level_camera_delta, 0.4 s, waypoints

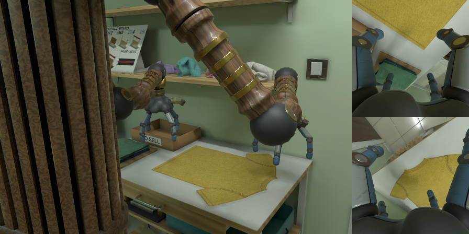R 391 465 1079, 0 100 0, -90 0 44, 175, tips 0 -97 179, 145 0 158, 0 98 179, -145 0 158. L -90 457 1330, 0 100 0, 64 0 -77, 176, tips 0 98 179, 98 0 180, 0 -98 180, -98 0 180. Base. Camera 617, -1 28 96, 100 4 0

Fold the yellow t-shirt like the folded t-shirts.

R474508479500504501489t500504499i501500498m500493499r499500498 L501506491500525501491t500496499i495500499m500505499r505500499 B500500500
